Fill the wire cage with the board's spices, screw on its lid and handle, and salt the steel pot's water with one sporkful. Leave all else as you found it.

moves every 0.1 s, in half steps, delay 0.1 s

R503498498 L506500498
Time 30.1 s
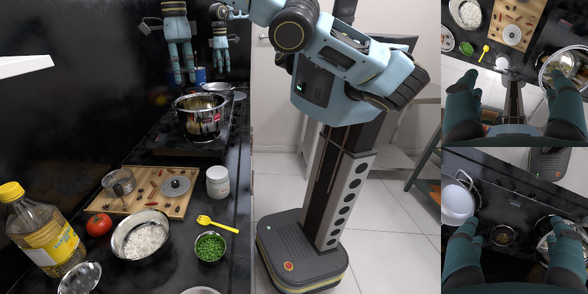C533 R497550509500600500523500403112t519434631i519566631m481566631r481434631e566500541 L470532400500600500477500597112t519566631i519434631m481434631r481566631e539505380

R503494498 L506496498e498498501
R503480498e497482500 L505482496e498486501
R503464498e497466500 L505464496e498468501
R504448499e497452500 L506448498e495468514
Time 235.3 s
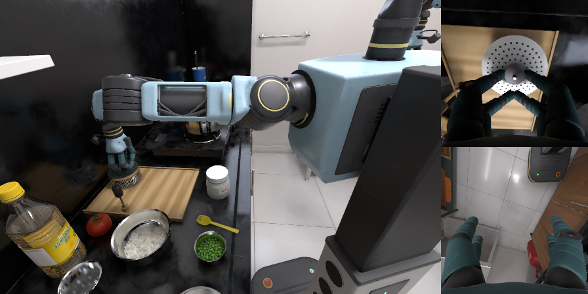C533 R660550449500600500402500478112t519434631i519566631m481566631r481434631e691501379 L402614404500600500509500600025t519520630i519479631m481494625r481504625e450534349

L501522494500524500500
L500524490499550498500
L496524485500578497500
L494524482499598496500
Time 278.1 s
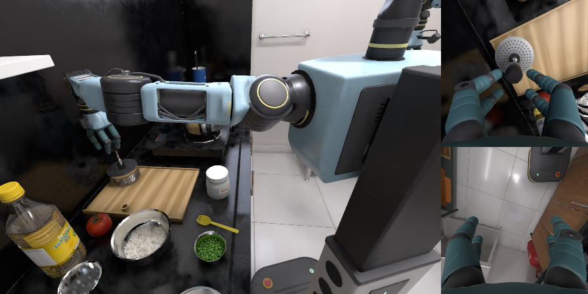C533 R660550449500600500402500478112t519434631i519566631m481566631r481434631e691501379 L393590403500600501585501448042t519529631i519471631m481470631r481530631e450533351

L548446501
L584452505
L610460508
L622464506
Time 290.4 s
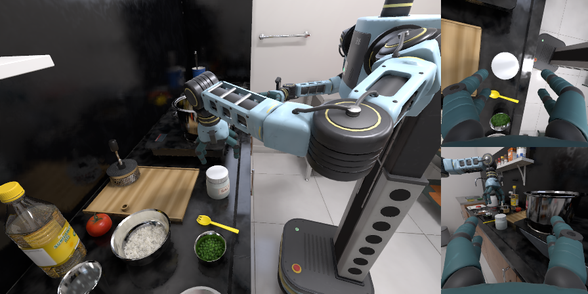C533 R540583466427500432432500573112t519434631i519566631m481566631r481434631e657574507 L493588382512597523599487500083t519550631i519450631m481450631r481550631e540540314

L507510542487516510500e467448532
L504508525486514511500e473448528
L498506511484512512500e480448523
L496504501486508511500e483450520
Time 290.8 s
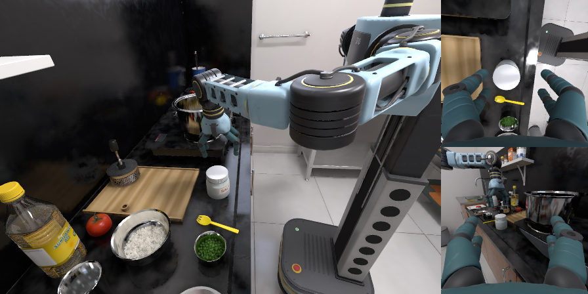C533 R540583466427500432432500573112t519434631i519566631m481566631r481434631e657574507 L493591390508599513599493490083t519550631i519450631m481450631r481550631e534530320

Re497502500 L494504492484506509500e487452520
L493502488486504508500e490462517
L492500486489502508500e496464511
L493498488492502506500e498474507
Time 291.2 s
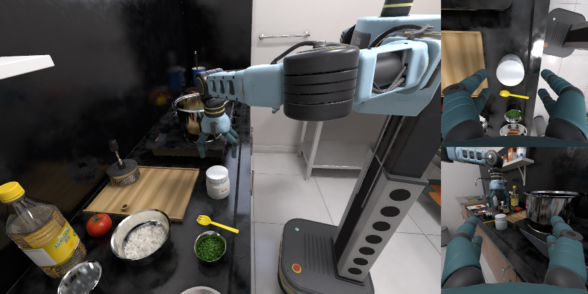C533 R540583467427500432432500573112t519434631i519566631m481566631r481434631e657574507 L491591388502600504599498487083t519550631i519450631m481450631r481550631e531522323

L496498491495500504500e498482507
L498498494497500502500
hold
hold
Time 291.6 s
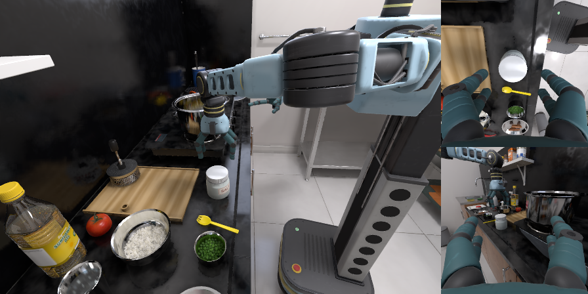C533 R540583466427500432432500573112t519434631i519566631m481566631r481434631e657574507 L490591387500600500599500487083t519550631i519450631m481450631r481550631e531518324

hold
R493498498t500505500i500495500m500495500r500505500 L502510499500518500500t500503500i500497500m500497500r500503500
R486498495 L500520497500538500500
R488498497t500505500 L498534497500558500500i500497500
Rt500503501i500494502m500494502r500506502 L496540495500570500500
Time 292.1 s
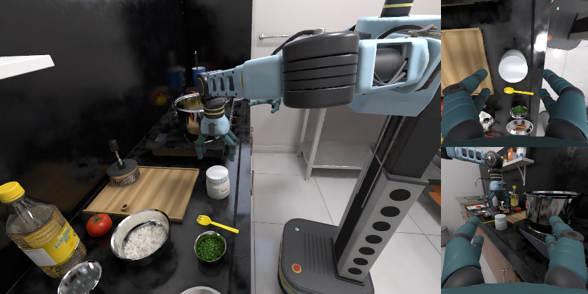C533 R539583466427500432432500573108t519438631i519562631m481562631r481438631e655574507 L490593387500600500597500477087t519552631i519449631m481448631r481552631e531519324

Rt500511502i500483503m500483503r500517503 L498536497500566500500
Rt500503501i500495501m500495501r500505501 L499528496500552500500
Rt500507501i500490501m500490501r500510501 L499516498500530500500
Rt500494498i500509497m500509497r500491497
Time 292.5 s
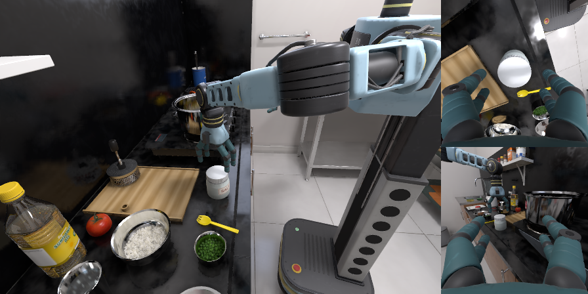C533 R538583466427500432432500573090t519446633i519552634m481552634r481448634e655575507 L489600386500600500580500441089t519552631i519447631m481447631r481553631e530522325

Rm500508498
Ri500509498r500491498
hold
hold
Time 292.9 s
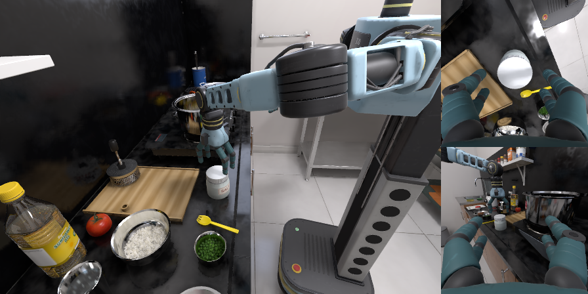C533 R538583466427500432432500573102t519441631i519559631m481558632r481441631e654575507 L489601386501600500577500436089t519552631i519447631m481447631r481553631e530522326

hold
hold
R503498498
hold
hold
R502500499
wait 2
L502516499t500498500i500504500m500503500r500497500
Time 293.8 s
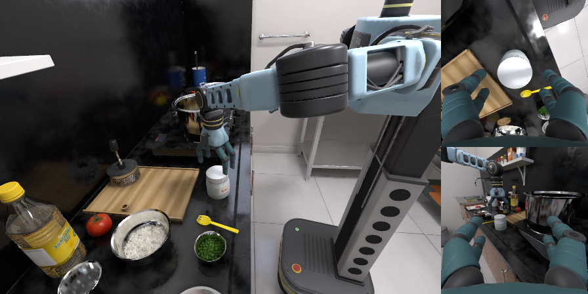C533 R538583466427500432432500573104t519440631i519560631m481559631r481440631e655575507 L489601386500600500577500436089t519552631i519447631m481447631r481553631e530522326

L502532499t500490501i500515501m500514501r500486501
L502540499t500497501i500505501m500504501r500495501
L502538499t500489500i500517500m500516500r500484500
L502534499t500504499i500494499m500495499r500505499
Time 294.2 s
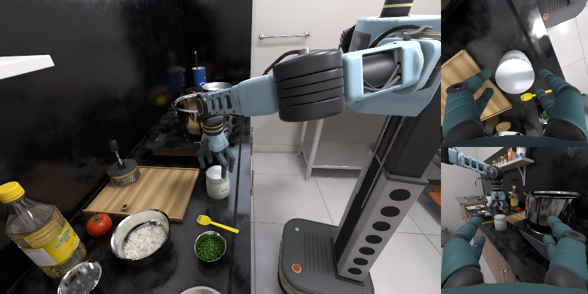C533 R538583466427500432432500573104t519440631i519560631m481559631r481440631e655575507 L489606386501600500577499436075t519547632i519456632m481455632r481545632e529524327

L504530499
L503518500
hold
L502500499
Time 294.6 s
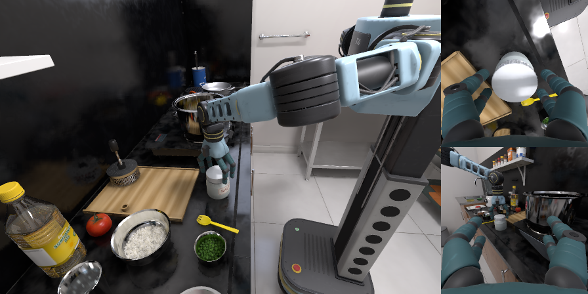C533 R538582466427500432432500573104t519440631i519560631m481559631r481440631e655575507 L489611386501600500577499436082t519550631i519451631m481451631r481549631e529526328

Lt500494500i500506500m500505500r500495500
Lt500488500i500513500m500511500r500488500
Lt500488500m500511500
Lt500495500i500505500m500511500r500490500
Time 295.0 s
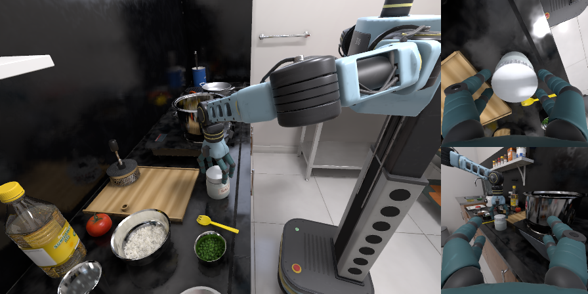C533 R538583466427500432432500573104t519440631i519560631m481559631r481440631e655575507 L489611386500600500577500436068t519542631i519458631m481456631r481543631e529526328

Lm500504500r500495500
Lt500495500i500508500m500506500r500493500
Lt500483498i500525496m500523496r500476496
Lt500473494i500540489m500539489r500461489
L502496499t500470492i500545485m500543485r500456485
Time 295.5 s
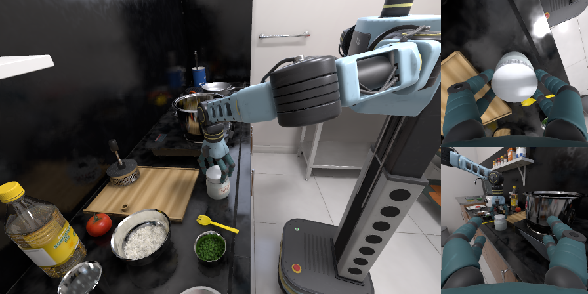C533 R538583466427500432432500573104t519440631i519560631m481559631r481440631e655575507 L489611386500600500577500436060t519538631i519461631m481462631r481538631e529526328

L502484499t499474494i500540488m500539488r500462488e498486501
L503470500t499480496i500533492m500532492r500470492e502482496
L503472500t499482497i500530493m500529493r500472493
L503482500t499483497i500529494m500528494r500474494
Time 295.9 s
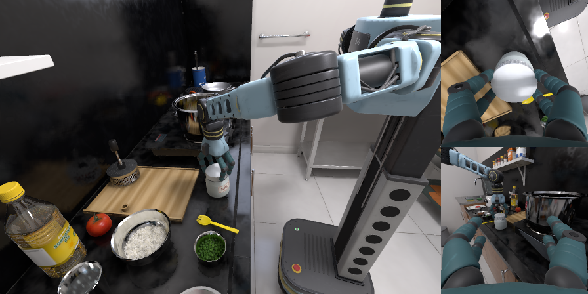C533 R538582466427500432432500573104t519440631i519560631m481559631r481440631e655575507 L489608386500600500577500436059t519537630i519461631m481462631r481537631e529525327

Li500528494m500527494
hold
hold
L503476500i500530494m500528494
L504450502
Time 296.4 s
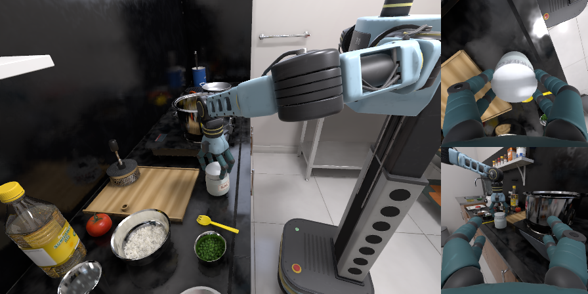C533 R538583466427500432432500573104t519440631i519560631m481559631r481440631e655575507 L489607386500600500577500436059t519537630i519461631m481462631r481537631e529524327

L509420508500502500500
L512402516500504500500
L518392531500506500500
L526392545500508500500
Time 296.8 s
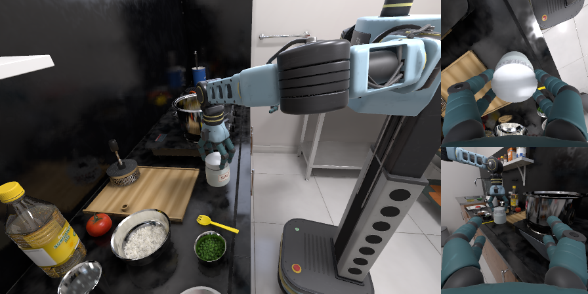C533 R538582466427500432432500573104t519440631i519560631m481559631r481440631e655575507 L490595387500600500576500436059t519537630i519461631m481462631r481537631e530520325

L535404564500510500500e490458533
L545418577500514500500
L550436590500516500500
L555452597500518500500
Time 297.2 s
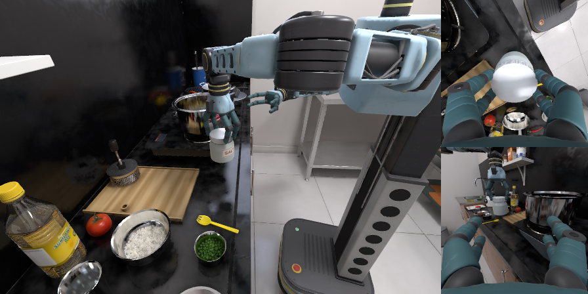C533 R538583466427500432432500573104t519440631i519560631m481559631r481440631e655575507 L495578398500600500572500431059t519537630i519462631m481462631r481537631e529513330

L558470601500518500500
L559480603502518499500
L561486605502518499500e486488588
L561488605502518499500e491488594
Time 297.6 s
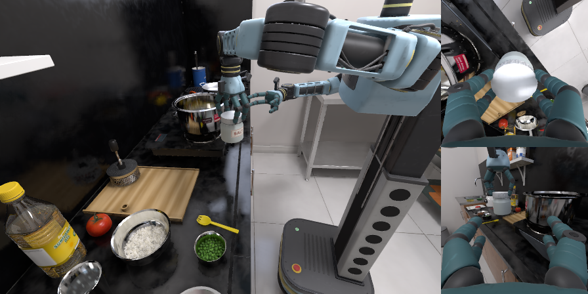C533 R538583466427500432432500573104t519440631i519560631m481559631r481440631e655575507 L505571416500600499564500423059t519537630i519462631m481462631r481537631e525509343

L559490606500520500500e497488597
L559492606503520500500
L557492600503518500500
R499498496t500504500i500496500m500497500r500504500 L554492592503516500500
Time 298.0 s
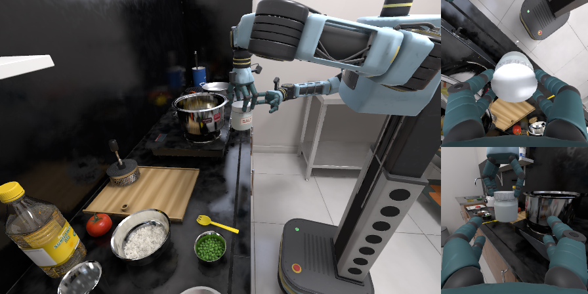C533 R538583466427500432432500573104t519440631i519560631m481559631r481440631e655575507 L516570436500600499554499416059t519537630i519462631m481462631r481537631e524507361

R489498486t500508502i500489502m500489502r500511502 L543492575501514502500
R478498474t500503500i500496500m500497500r500504500 L533494555503510500500
R469498466t500509501i500486502m500487502r500514502 L519496528502506499500
R465498464t500498499i500502499m500503499r500498499
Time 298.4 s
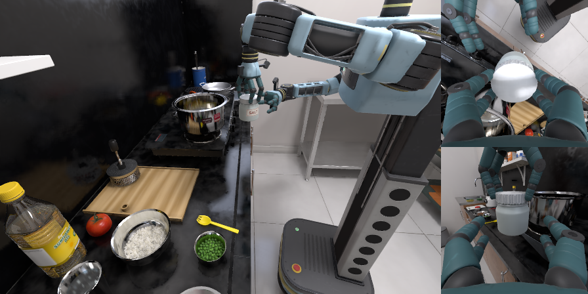C533 R536583464427500432432500573092t519446632i519554632m481553632r481446632e652576507 L524569452500600499546499411059t519537630i519462631m481462631r481537631e526508375

R464498462
R464498462m500506498 L502498496501500502500
R468498467i500504499r500496499
R474500472
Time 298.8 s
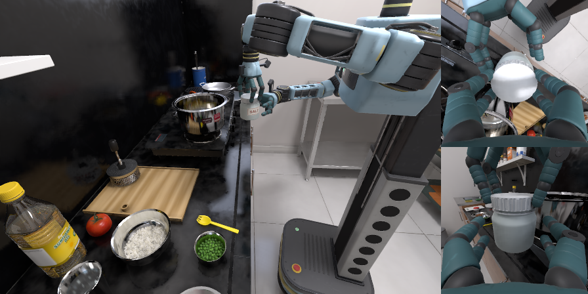C533 R529582457427500432432500573094t519444631i519554632m481555632r481446632e645579507 L524569453500600500545500411059t519537630i519462631m481462631r481537631e527508377

R484500482500498500500
R494498489
hold
Rt500506500i500494500m500494500r500506500
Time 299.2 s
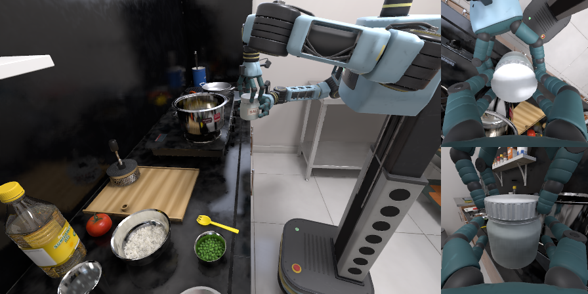C533 R525582454428500431431500572096t519444631i519556631m481556631r481444631e640580507 L525569453500600500545500411059t519537630i519462631m481462631r481537631e527508377

Rt500512500i500488500m500488500r500512500
Rt500512500i500488500m500488500r500512500
Rt500512500i500488500m500488500r500512500
Rt500503500i500496500m500496500r500504500
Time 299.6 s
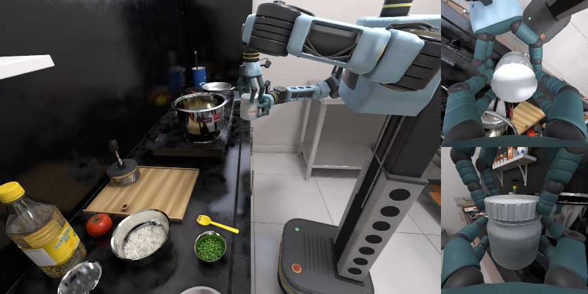C533 R525582454428500431431500572078t519453631i519547631m481547631r481453631e640580507 L525569453500600500545500411059t519537630i519461631m481462631r481537631e527508377

Rt500513500i500479499m500479499r500520499
Rt500524497i500462494m500462494r500537494
Rt500530496i500455490m500455490r500544490
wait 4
L501496494
hold
hold
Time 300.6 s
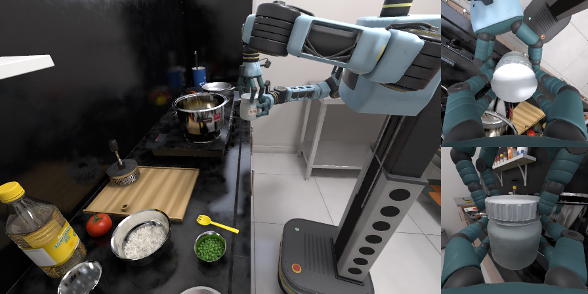C533 R525582454428500431431500572072t519457631i519544631m481545631r481456631e641580507 L525569453500600500545500411059t519537630i519461631m481462631r481537631e527508377

L501496494
R502500499
Lt499483498i501529494
Lt499479497i501534491m501533492r501469492
Lt499473494i501543485m501542486r501460486
R502500499500500500500 L502496496500500500500t499472493i501544484m501543485r501459485
L502496496500492500500
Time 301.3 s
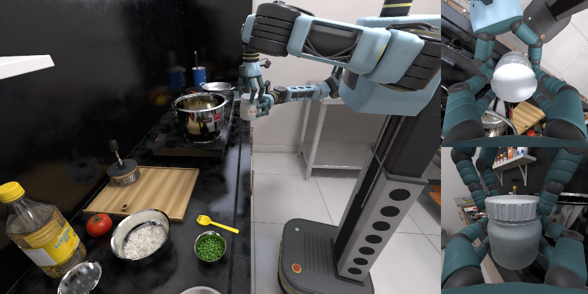C533 R525582454428500431431500572072t519457631i519544631m481544631r481456631e640580507 L524569453500600500545500411059t519537631i519462631m481462631r481536631e527508376

L502496496500480500500
L502496496500460500500
L502496496500440500500
L499496496500410500500
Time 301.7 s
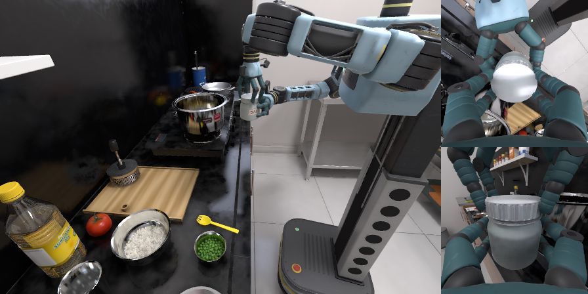C533 R526582454429500429429500571071t519457631i519544632m481545632r481456631e640580507 L525569453500600500558500418059t518537631i519462631m481462631r481536631e527508376

L499496496500384500500e505482504
L500496497500368500500
L502496496500364500500
L502496496498366501500
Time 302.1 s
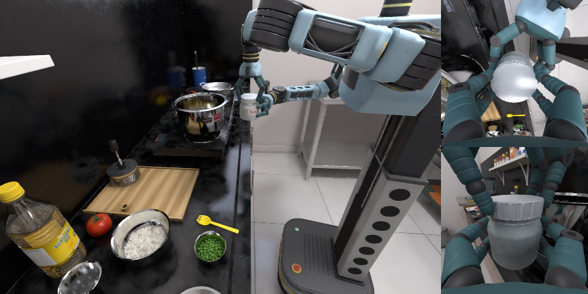C533 R525582454429500430430500571071t519457631i519544632m481545632r481456631e640580507 L524569453500600500597500474059t519537631i519462631m481462631r481536631e527505376

L502496496498368501500
L502496496498368501500e509478506
L502498496500368500500
L501498494500368500500
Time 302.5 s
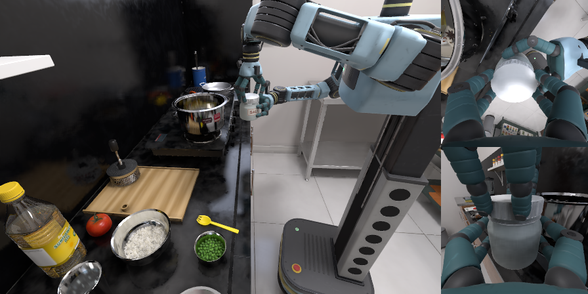C533 R525583454428500431431500572071t519457631i519544632m481545632r481456631e640580507 L525569453500600500584500554059t519537631i519462631m481462631r481536631e528502377

L501498494498370501500e511476504
L501496494498370501500
L502498496498370501500
L502498496498370501500
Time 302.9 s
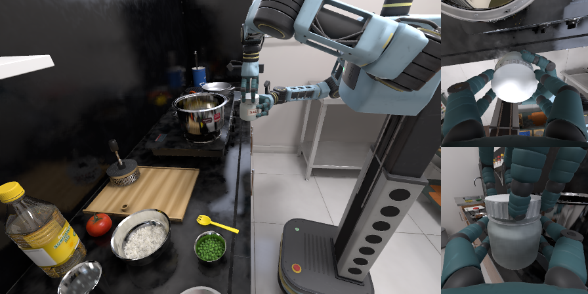C533 R525583454428500431431500572071t519457631i519544632m481545632r481456631e640580507 L524569453501600500517499599059t519537631i519462631m481462631r481537631e530498378

L502498496498370501500e517474510
L501498494498368501500
L502498493498368501500
L502498493498370501500
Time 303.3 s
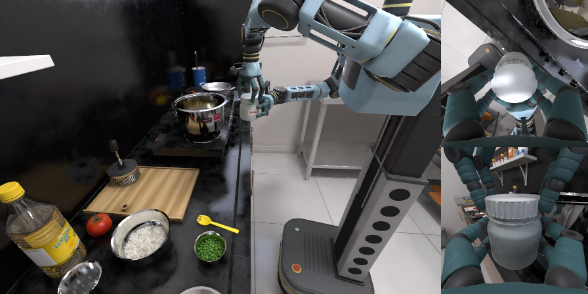C533 R525583454428500431431500572071t519457631i519544632m481545632r481456631e640580507 L524569453500600500439500579059t519537631i519462631m481462631r481537631e533494379

L504498495500370500500
L501498494499370498500e522472513
L502498496499370498500
L502498496497370500500
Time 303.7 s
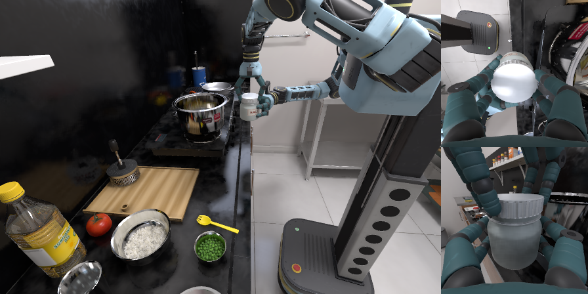C533 R525583454428500431431500572071t519457631i519544632m481545632r481456631e640580507 L524568453500600500400500508059t519537631i519462631m481462631r481537631e536489381

L504498495498372501500
L504498495498388501500
L502498493500410500500
Rt500532493i500453486m500453486r500546487 L501496494500444500500
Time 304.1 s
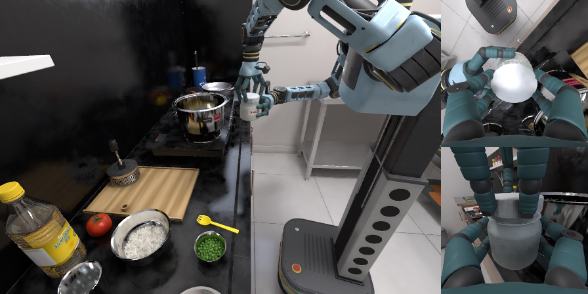C533 R525583454428500431431500572071t519457631i519544632m481545632r481456631e640580507 L524568453500600500422500437059t519537631i519462631m481462631r481537631e541484383

L501494494
hold
hold
hold
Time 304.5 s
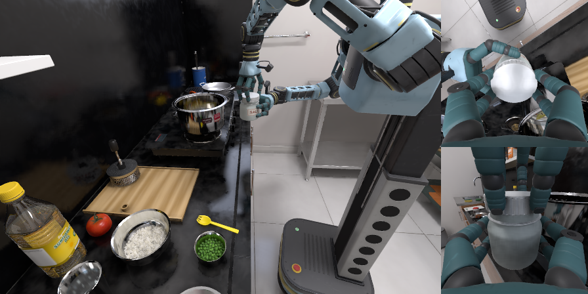C533 R525583454428500431431500572071t519457630i519544632m481545631r481457631e640580507 L524568453500600500434500425059t519537631i519462631m481462631r481536631e542483384

hold
hold
hold
hold
hold
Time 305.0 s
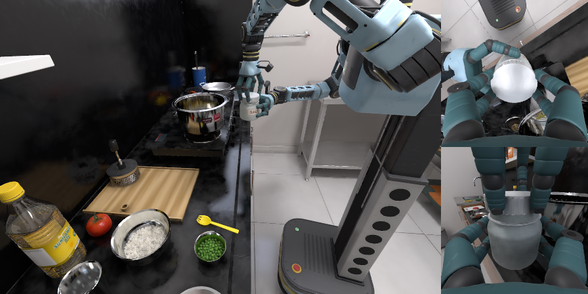C533 R525583454428500431431500572071t519457630i519544632m481545631r481457631e640580507 L524568453500600500434500425059t519537631i519462631m481462631r481536631e542483384

hold
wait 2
L504496495
L504482495
L501466492
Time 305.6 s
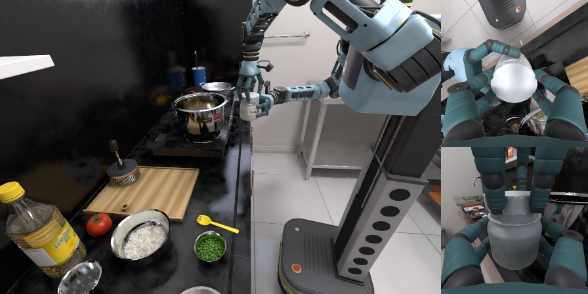C533 R525583454428500431431500572071t519457630i519544632m481545631r481457631e640580507 L524567453500600500434500425059t519537631i519462631m481462631r481536631e542482384

L494466479500500500500
L483474460
L466486431500498500500
L452494406e478494424
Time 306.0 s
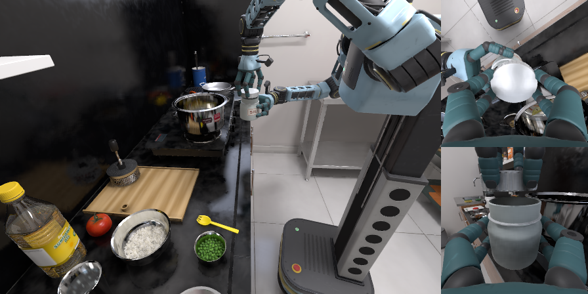C533 R525583454428500431431500572071t519457630i519545632m481545631r481457631e640580507 L522562448500600500435500424059t519537631i519462631m481462631r481536631e543480380

L446498391499498498500e463512403
L441500384e460524393
L440500383498496501500e461538387
L440502383498496501500e468546387
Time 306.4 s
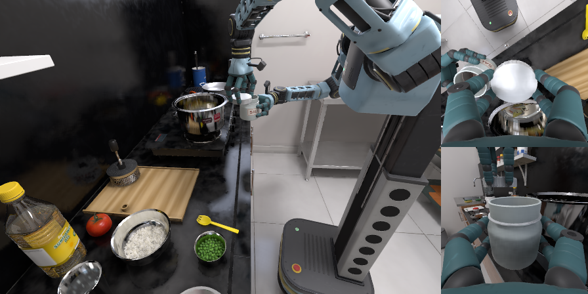C533 R525583454428500431431500572071t519457630i519545632m481545631r481457631e640580507 L512562429501600501436501424059t519537631i519462631m481462631r481537631e537481363

L440504383e476554391
L440508383498498501500e487552400
L441522387498496501500e493556410
L443538390e497556422
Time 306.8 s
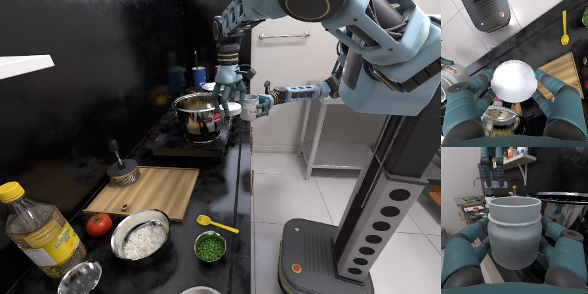C533 R525583454428500431431500572071t519457630i519545632m481545631r481457631e641580506 L501563408500600501437501422059t519537631i519462631m481462631r481537631e533489342

L449562401e495564436
L457582415497498500500e495566449
L467602435e490564470
L477614452498498501500e487570482
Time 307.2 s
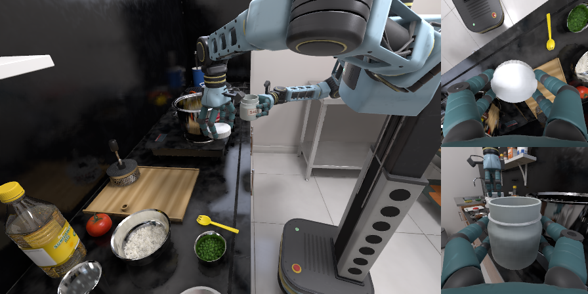C533 R525583454428500431431500572071t519457630i519545632m481545631r481457631e640580507 L492575390501600500439501421059t519537631i519462631m481462631r481537631e533500329

R503498500 L487624472
L495628486
L501630494
L503630498e483568520
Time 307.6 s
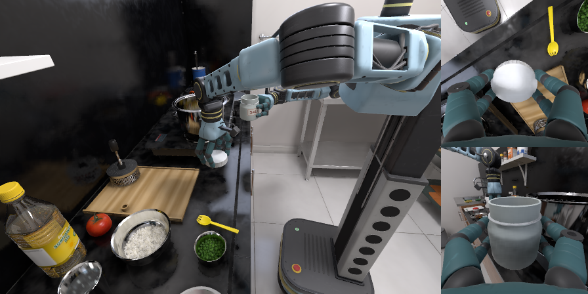C533 R525583454428500431431500572071t519457630i519545632m481545631r481457631e640580507 L489598385501600500439500421059t519537631i519462631m481462631r481537631e530512327

L503626500e484568525
L503620500
L504598502
L504574502
